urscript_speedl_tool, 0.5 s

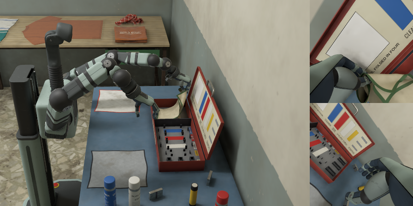R -14 822 1267, 0 100 1, 100 0 8, 53, tips 12 7 104, 18 72 106, 3 73 105, -11 73 102. L 199 980 1758, 15 99 0, -99 15 -8, 0, tips 15 -33 105, 17 -45 106, 2 -39 106, -10 -38 102. Base. Camera 1132, 1 52 86, 100 -3 0

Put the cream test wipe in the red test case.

speedl(in_tool([0.000, 0.000, 0.000, 0.00, 0.00, 0.00]), a=5) # right
rq_move(88) # right
set_thumb([0.000, 0.000, 0.000]) # right
set_index([0.000, 0.000, 0.000]) # right
set_middle([0.000, 0.000, 0.000]) # right
set_ring([0.000, 0.000, 0.000]) # right
speedl(in_tool([-0.001, 0.011, 0.025, -0.03, 0.00, 0.00]), a=5) # left
rq_move(255) # left
set_thumb([0.000, 0.000, 0.000]) # left
set_index([0.000, 0.000, 0.000]) # left
set_middle([0.000, 0.000, 0.000]) # left
set_ring([0.000, 0.000, 0.000]) # left
set_base([0.000, 0.000, 0.000])
